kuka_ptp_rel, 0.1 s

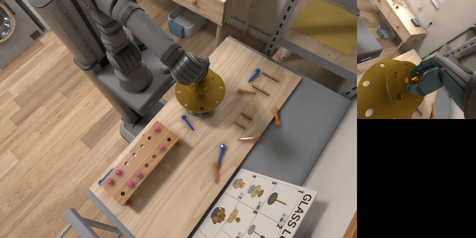R joints 8 -5 6 116 37 82 -113, 339 92 205, 0 0 -100, -20 98 0, 27, tips 14 18 104, 20 58 106, 5 58 106. Torso joints 524. Base. Camera 573 -227 804, -30 24 -92, 77 64 -8

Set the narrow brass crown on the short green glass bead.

PTP_REL {A1 0.04, A2 -0.26, A3 -0.06, A4 -0.01, A5 -0.02, A6 0.28, A7 0.08}
GRIP(31.2)
SET_thumb({thumb_x 0.2, thumb_y -2.1, thumb_z 0.1})
SET_index({index_x 0.2, index_y 2.4, index_z 0.1})
SET_middle({middle_x 0.0, middle_y 2.4, middle_z 0.2})
